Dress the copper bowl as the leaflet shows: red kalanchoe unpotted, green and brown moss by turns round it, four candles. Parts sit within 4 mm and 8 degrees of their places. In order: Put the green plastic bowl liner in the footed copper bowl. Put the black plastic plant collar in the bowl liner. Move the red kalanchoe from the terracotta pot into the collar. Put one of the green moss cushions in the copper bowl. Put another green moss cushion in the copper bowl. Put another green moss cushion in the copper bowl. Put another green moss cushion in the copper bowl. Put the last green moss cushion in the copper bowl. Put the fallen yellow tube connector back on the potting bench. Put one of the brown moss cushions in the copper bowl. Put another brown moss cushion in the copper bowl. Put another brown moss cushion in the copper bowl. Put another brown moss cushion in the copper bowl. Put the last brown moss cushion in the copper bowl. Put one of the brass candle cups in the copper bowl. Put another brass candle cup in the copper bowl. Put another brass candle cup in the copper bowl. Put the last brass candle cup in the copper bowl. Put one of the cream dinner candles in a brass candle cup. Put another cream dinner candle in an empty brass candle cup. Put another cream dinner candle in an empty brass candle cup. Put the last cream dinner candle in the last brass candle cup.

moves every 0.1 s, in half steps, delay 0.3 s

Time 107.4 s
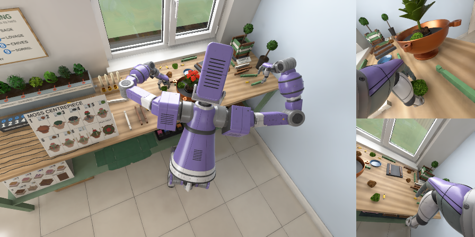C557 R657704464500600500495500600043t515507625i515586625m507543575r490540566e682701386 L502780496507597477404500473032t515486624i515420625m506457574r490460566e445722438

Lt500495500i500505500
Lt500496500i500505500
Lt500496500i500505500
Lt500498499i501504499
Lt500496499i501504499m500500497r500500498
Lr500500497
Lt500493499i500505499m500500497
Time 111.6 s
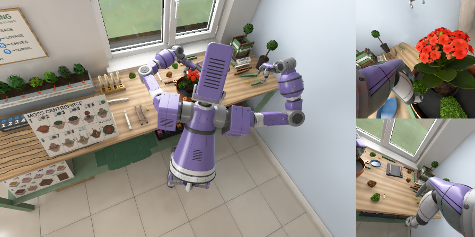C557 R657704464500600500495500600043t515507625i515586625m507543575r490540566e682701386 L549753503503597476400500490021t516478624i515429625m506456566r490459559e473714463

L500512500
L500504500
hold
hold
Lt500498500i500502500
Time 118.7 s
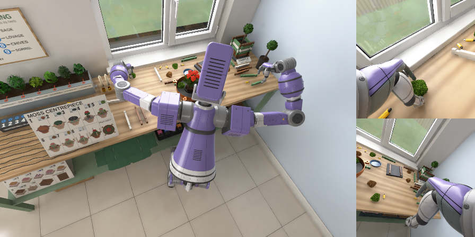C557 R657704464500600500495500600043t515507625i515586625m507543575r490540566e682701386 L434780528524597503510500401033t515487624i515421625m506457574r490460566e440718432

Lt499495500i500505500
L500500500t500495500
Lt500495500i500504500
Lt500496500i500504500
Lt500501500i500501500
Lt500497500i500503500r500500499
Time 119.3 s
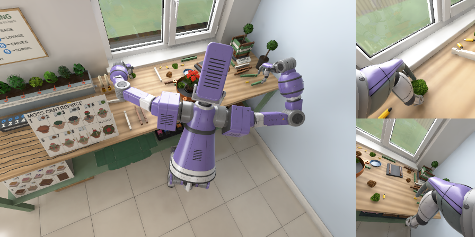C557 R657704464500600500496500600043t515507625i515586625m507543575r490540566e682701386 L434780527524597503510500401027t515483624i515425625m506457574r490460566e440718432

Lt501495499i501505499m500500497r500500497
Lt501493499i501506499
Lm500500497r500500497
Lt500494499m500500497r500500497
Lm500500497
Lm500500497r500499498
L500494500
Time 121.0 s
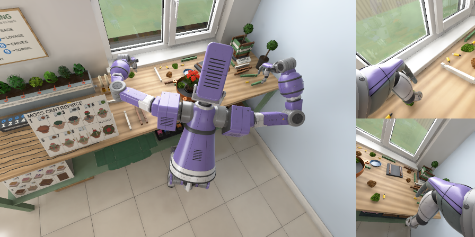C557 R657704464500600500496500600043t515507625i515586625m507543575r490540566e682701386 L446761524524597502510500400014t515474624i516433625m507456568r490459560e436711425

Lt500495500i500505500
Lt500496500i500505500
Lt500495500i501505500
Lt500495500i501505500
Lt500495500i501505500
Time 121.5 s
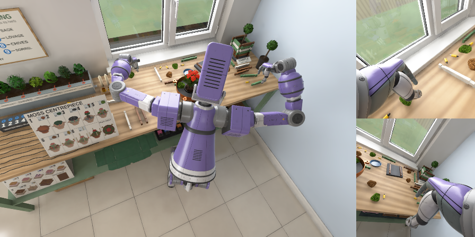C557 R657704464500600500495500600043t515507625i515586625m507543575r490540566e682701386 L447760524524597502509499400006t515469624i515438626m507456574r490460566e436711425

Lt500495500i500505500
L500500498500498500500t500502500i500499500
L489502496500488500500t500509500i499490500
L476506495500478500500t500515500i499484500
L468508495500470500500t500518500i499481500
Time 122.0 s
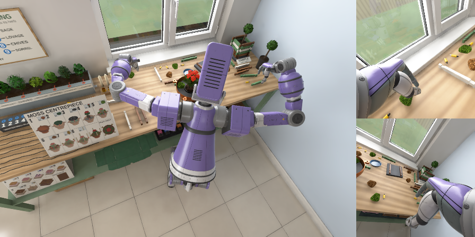C557 R657704464500600500495500600043t515507625i515586625m507543575r490540566e682701386 L447760524524597502509499400000t515462625i516445626m507456574r490460566e436711425

L464508494500464500500t500517500i499483500
L463508492500462500500
L463508492500462502500
L461508493500462502500
L463506492500462500500
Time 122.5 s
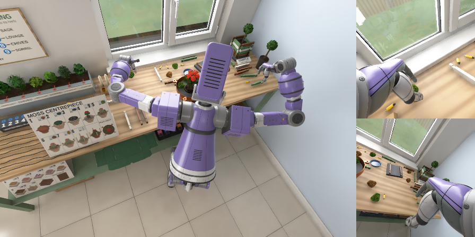C557 R657704464500600500495500600043t515507625i515586625m507543575r490540566e682701386 L441762523523597507531499405024t515480625i515425626m507456574r490460566e435711421

L463506492500462500500
L464508494500462500500
L464508494500462500500
L464508494500462502500
L468506493500468502500
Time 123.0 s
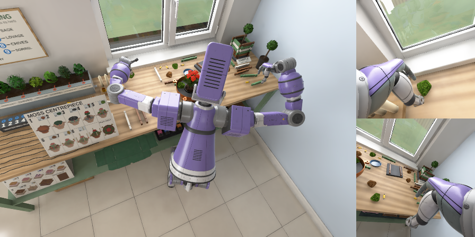C557 R657704464500600500496500600043t515507625i515586625m507543575r490540566e682701386 L431764521519597515562500422032t515486625i515420626m507456574r490460566e434711419

L476506495500476500500
L487502497500486500500
hold
L500500500
hold
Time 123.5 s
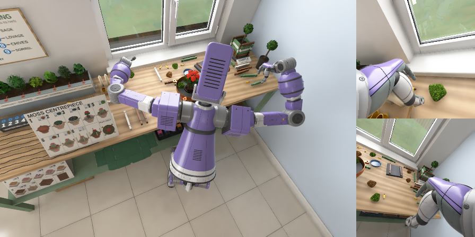C557 R657704464500600500495500600043t515507625i515586625m507543575r490540566e682701386 L422765520514597520583500445032t515486625i515420626m507456574r490460566e434712420

L503502503
L516514515500506500500
L531530530500512500500
L540546538500516500500
L542554540500516500500e519514539
L532552530500510500500
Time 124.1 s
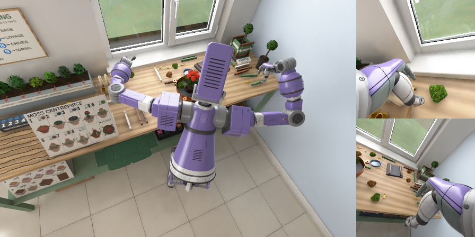C557 R657704464500600500495500600043t515507625i515586625m507543575r490540566e682701386 L422767521513597520583500445032t515486625i515420626m507456574r490460566e435712422

L516542517
L505528505
hold
hold
hold
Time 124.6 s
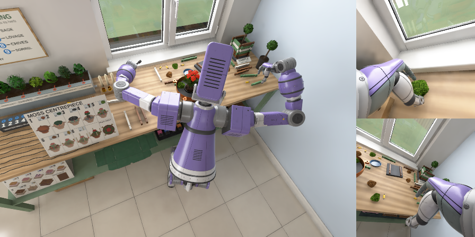C557 R657704464500600500495500600043t515507625i515586625m507543575r490540566e682701386 L431779529515597518577500437032t515486625i515420626m507456574r490460566e439716430

Lt500493500i500505500
hold
Li500506500
Lt500495500i500506500
Lt500497499i501505499
Lt500495499i501506499m500500497r500500497
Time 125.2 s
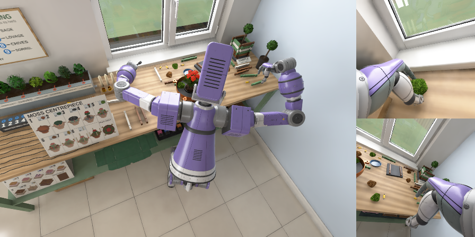C557 R657704464500600500496500600043t515507625i515586625m507543575r490540566e682701386 L431781529515597519577500437026t515481625i515423626m507456574r490460566e440717431

Lt500493499i501507499
Lm500500497r500500497
Lm500500497r500500497
Lt501493499m500500497
Lm500500497r500499498
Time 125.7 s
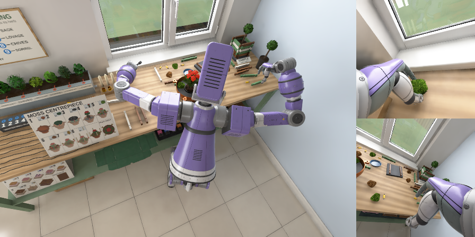C557 R657704464500600500496500600043t515507625i515586625m507543575r490540566e682701386 L431781529515597519577500437023t515480625i515426626m507456571r490460563e439717431

L500484500i501507499m500500498r500499498
L500452500i500507499m500500498
L510428498500502500500
L529424491500506500500
L554432485500512500500
L577450480498516500500
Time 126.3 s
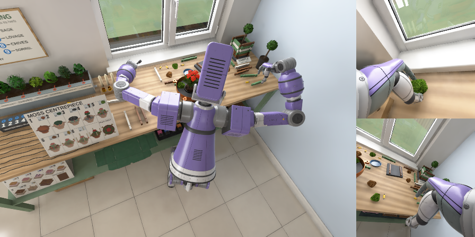C557 R657704464500600500495500600043t515507625i515586625m507543575r490540566e682701386 L431776529515597519577500437022t515479624i515427626m507456567r490459559e439716430

L593462474498518500500
L597466474500518500500
L598466473500520498500e497488497
L600468473498520499500e501488504
L602466472498520499500e505490511
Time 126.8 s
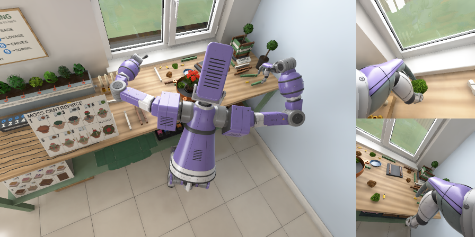C557 R657704464500600500496500600043t515507625i515586625m507543575r490540566e682701386 L448760525517597517570501428021t515478624i515428625m507456566r490459559e436712425

L603466474500520498500
L599466475500520498500
L598466473500520500500
L593468474500518500500
L576474480498516499500
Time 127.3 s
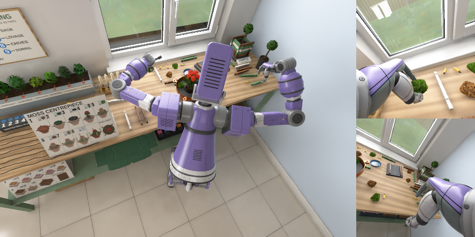C557 R657704464500600500495500600043t515507625i515586625m507543575r490540566e682701386 L475750517520597514556500417021t515478624i515428625m507456566r490459559e437709427

L551482488498512499500
L523492495
hold
hold
Lt499493499i501506499
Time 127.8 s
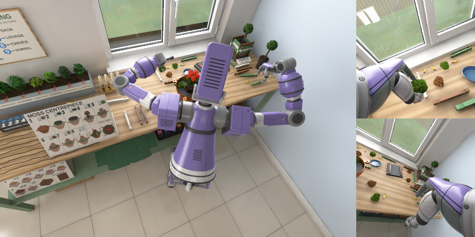C557 R657704464500600500496500600043t515507625i515586625m507543575r490540566e682701386 L496743512522597510543500410020t515478624i515428625m507456566r490459559e441708434

B500499501
B500497505
B499494510
B498490516
B498486522
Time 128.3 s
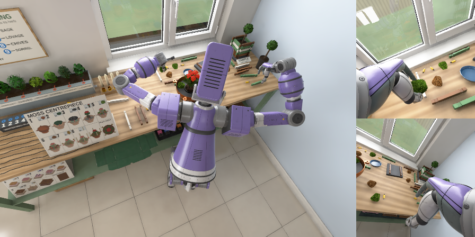C557 R657704464500600500495500600043t515507625i515586625m507543575r490540566e682701386 L497743511522597510543500410020t514477624i515428625m507456566r490459559e441708434

Lt502494499 B497483527
B497480533
B497477538
B497474542
L502500500 B496471546
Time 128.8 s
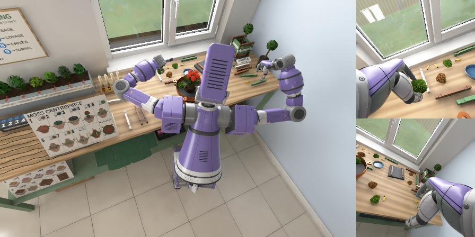C557 R656704470500600500487500599043t515507625i515586625m507543575r490540566e686701393 L492743505521597512550500413019t515477624i515429625m507456566r490459559e443708424

B496469549
B496467554
B496466556
Lt500495499 B496464558
B495463560
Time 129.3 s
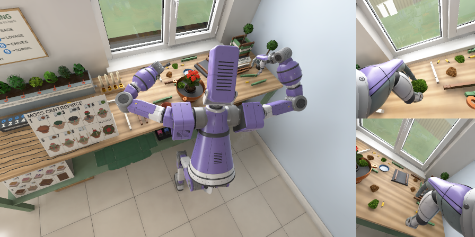C557 R652704483500600500470500596043t515507625i515586625m507543575r490540566e695701412 L485743489519597515564500423019t516477624i515429625m507456566r490459559e449708402

B495461562
B496460563
B496460564
B496461563
B495462561
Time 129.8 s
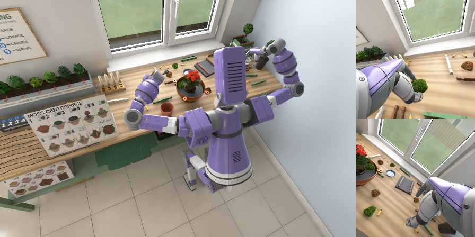C557 R644703499500600500450500586043t515507625i515586625m507543575r490540566e702701439 L480743467515597519580500439019t516477624i515429625m507456566r490459559e464708375

B495463561
B496464560
B496465556
B496466554
B496468551
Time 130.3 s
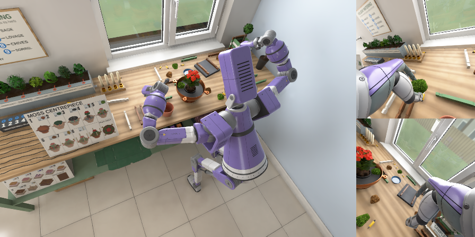C557 R632704513500600500431500572043t515507625i515586625m507543575r490540566e702701468 L480742443510597522592500460019t516477624i515429625m507456566r490459559e487708350

B496471548
B496474542
B497477537
B497479534
B498483528
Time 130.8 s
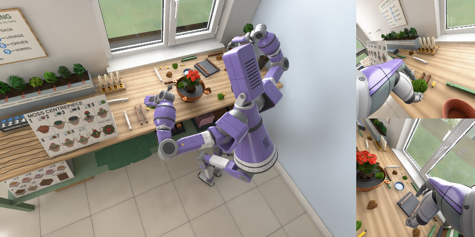C557 R620704523500600500418500557043t515507625i515586625m507543575r490540566e697701493 L484743425505597524598500478019t516477624i515429625m507456566r490459559e509708334

B498487522
B498490517
B499493511
B500496505
hold
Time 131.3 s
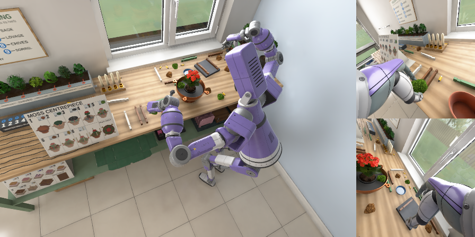C557 R612704527500600500412500548043t515507625i515586625m507543575r490540566e691701506 L488743414503597524599500489019t516477624i515429625m507456566r490459559e524708326

Lt499495499
hold
hold
hold
hold
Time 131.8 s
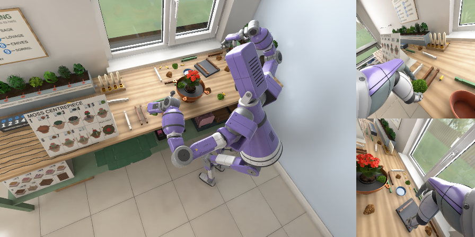C557 R611704527500600500412500547043t515507625i515586625m507543575r490540566e690701509 L488743413503597524600500490019t515477624i515429625m507456566r490459559e527708326

hold
L522500520500506500500
L544500544500512500500
L559500559500514500500
L566500564500516500500
L569500567500518500500e479496553
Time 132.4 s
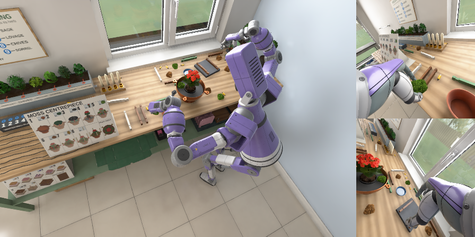C557 R611704527500600500412500547043t515507625i515586625m507543575r490540566e690701509 L492743416503597524599500487019t515477624i515429625m507456566r490459559e526708326

L570500568500518500500
L569498567500518500500
L570500568501520499500
L569500567501518499500
L569500567500518500500e490492573
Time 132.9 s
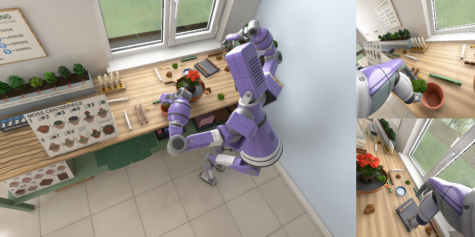C557 R611704527500600500412500547043t515507625i515586625m507543575r490540566e690701509 L510743434507597523596500472019t515477624i515429625m507456566r490459559e520708340

L570500568500518500500
L568500565500518500500
L555500552500514500500
L540500539501510499500
L521500519t502495499
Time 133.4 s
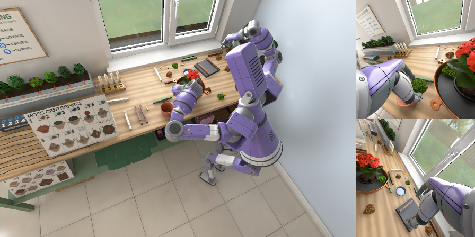C557 R611704527500600500412500547043t515507625i515586625m507543575r490540566e690701509 L529743453511597522590500456019t515477624i515429625m507456566r490459559e517708360

hold
L500498500
hold
hold
hold
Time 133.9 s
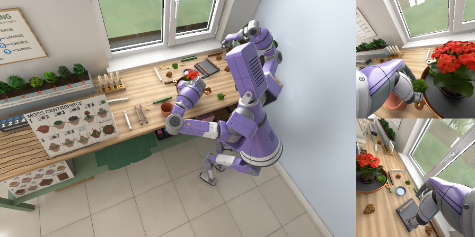C557 R611704527500600500412500547043t515507625i515586625m507543575r490540566e691701509 L536743459512597521587500451019t516477624i515429625m507456566r490459559e517709370

L512518519499502501500
L525536537t499495499e505512543
L526548539500502500500e507518543
L519548529
L511540514
L504530504
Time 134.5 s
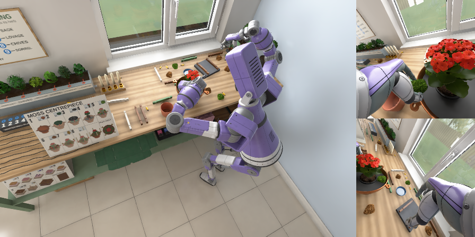C557 R611704527500600500412500547043t515507625i515586625m507543575r490540566e690701509 L539746463512597520587500450019t516477624i515429625m507456566r490459559e518710375

L501524501
L500522500
L500514500
hold
hold
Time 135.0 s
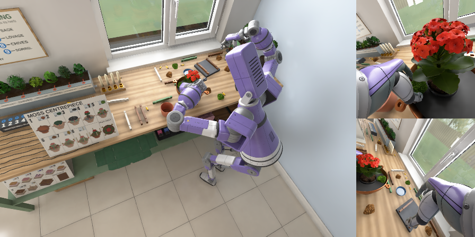C557 R611704527500600500412500547043t515507625i515586625m507543575r490540566e690701509 L541756468512597521586500450019t515477624i515429625m507456566r490459559e519715379

Lt500496499i500504499
Lt500499500i500501500
Lt500501500i500499500
Lt500501500i500499500
Lt500502500i500498500
Lt500502500i500498500
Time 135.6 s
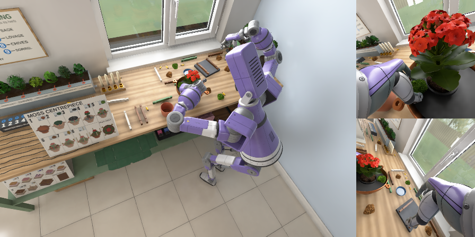C557 R611704527500600500412500547043t515507625i515586625m507543575r490540566e690701509 L541758468512597521586500450020t515477624i515428625m507456566r490459559e519716379

Lt500506500i500495500m500500501r500500501
Lt500507500i500494500m500500504r500501504
Lm500500506r500501505
Lm500500506r500501505
hold
